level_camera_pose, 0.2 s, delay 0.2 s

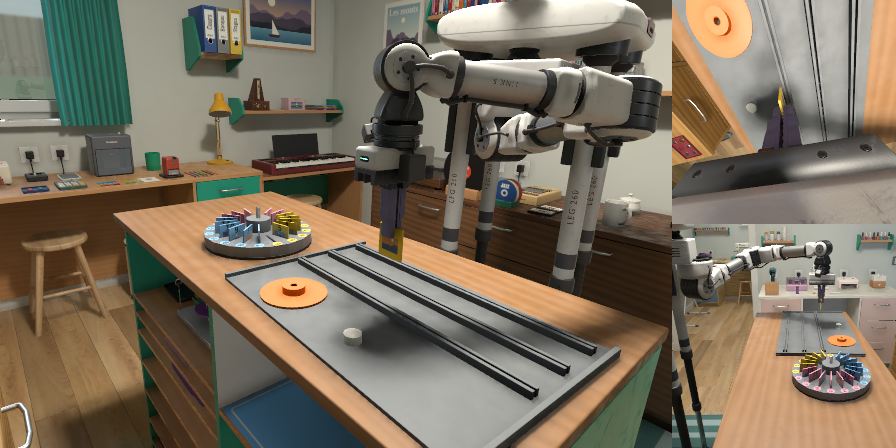R 86 188 608, 0 100 0, 82 0 57, 2. Base. Camera 336, 1 29 96, 100 -2 0
R522547402500600500582500557002 B500500500

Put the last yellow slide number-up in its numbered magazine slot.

R505547423499600500584501555000
